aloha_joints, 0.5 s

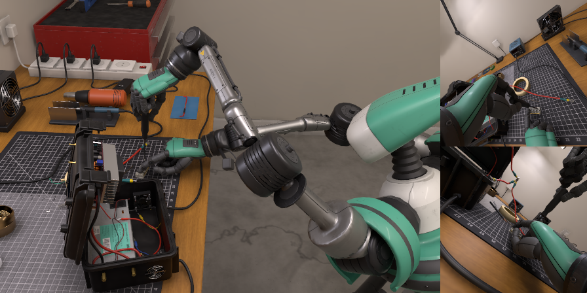R joints 132 -19 -91 52 -116 32 -137, 646 361 -7, 33 40 -86, 54 66 52, 0, tips 33 78 94, 29 110 121, 5 40 64, -10 37 59, -22 37 55. L joints -6 146 53 63 85 -98 72, 678 377 166, 7 10 -99, -48 -87 -12, 3, tips 18 -36 124, 17 -63 126, 7 -45 63, -10 -43 56, -22 -42 51. Torso joints 16. Camera -68 869 685, 58 -58 -56, -69 -72 3
[-0.102, 2.554, 0.928, 1.102, 1.492, -1.706, 1.253, 0.03, 0.018, -0.036, 0.124, 0.017, -0.063, 0.126, 0.007, -0.045, 0.063, -0.010, -0.043, 0.056, -0.022, -0.042, 0.051, 2.308, -0.339, -1.597, 0.909, -2.025, 0.567, -2.400, 0.00, 0.033, 0.078, 0.094, 0.029, 0.110, 0.121, 0.005, 0.040, 0.064, -0.010, 0.037, 0.059, -0.022, 0.037, 0.055, 0.016]

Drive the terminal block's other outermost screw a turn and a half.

[-0.172, 2.555, 1.025, 1.060, 1.410, -1.764, 1.207, 0.00, 0.019, -0.054, 0.117, 0.019, -0.043, 0.118, 0.007, -0.045, 0.064, -0.010, -0.042, 0.056, -0.021, -0.041, 0.052, 2.303, -0.345, -1.599, 0.901, -2.012, 0.573, -2.415, 0.00, 0.032, 0.078, 0.094, 0.029, 0.102, 0.124, 0.005, 0.040, 0.064, -0.010, 0.037, 0.059, -0.022, 0.037, 0.055, 0.017]
